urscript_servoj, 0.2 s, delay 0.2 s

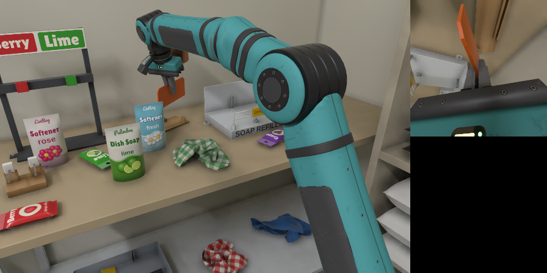R joints -11 24 66 -17 79 61, 931 110 145, 23 -25 -94, 74 67 0, 3. Base. Camera -64 383 457, 84 -33 -43, -38 -93 -2
servoj([-0.1996, 0.4165, 1.1538, -0.3011, 1.3874, 1.0625])
rq_move(248)
set_base([0.000, 0.000, 0.0000])

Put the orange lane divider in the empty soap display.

servoj([-0.0669, 0.2864, 1.2695, -0.1832, 1.2847, 0.5759])
rq_move(254)
set_base([0.000, 0.000, 0.0001])
